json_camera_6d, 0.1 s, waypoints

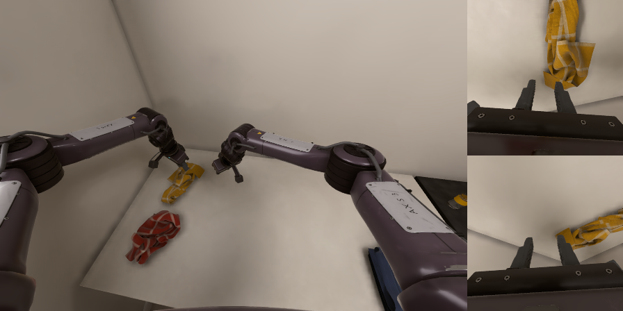R -48 63 759, -22 37 90, -84 39 -37, 40. L -231 49 761, 12 56 82, -81 -41 41, 32. Base. Head 0 46. Camera 1552, 0 -69 -72
{"right": {"position": [-0.048, 0.063, 0.759], "rotation": [0.490, 0.842, -0.225, -0.842, 0.391, -0.371], "gripper": 0.040}, "left": {"position": [-0.231, 0.049, 0.761], "rotation": [-0.567, 0.716, -0.408, -0.815, -0.414, 0.406], "gripper": 0.032}, "base": [0.000, 0.000, 0.000], "head": [0.001, 0.799]}

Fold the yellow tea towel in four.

{"right": {"position": [-0.047, 0.063, 0.758], "rotation": [0.490, 0.843, -0.223, -0.842, 0.392, -0.369], "gripper": 0.040}, "left": {"position": [-0.231, 0.049, 0.759], "rotation": [-0.567, 0.717, -0.406, -0.814, -0.415, 0.406], "gripper": 0.032}, "base": [0.053, 0.027, 0.099], "head": [0.001, 0.816]}
